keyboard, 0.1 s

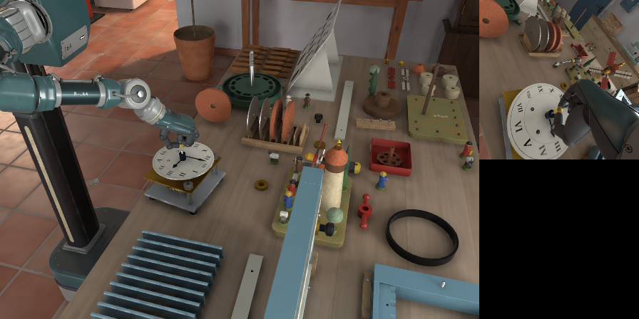R -168 673 907, 0 100 0, 95 0 31, 3, tips 17 34 106, 18 58 107, 7 45 63, -10 42 56, -22 42 51. Base. Camera 1622, -1 62 79, 100 2 0

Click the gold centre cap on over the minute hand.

> f1 x2
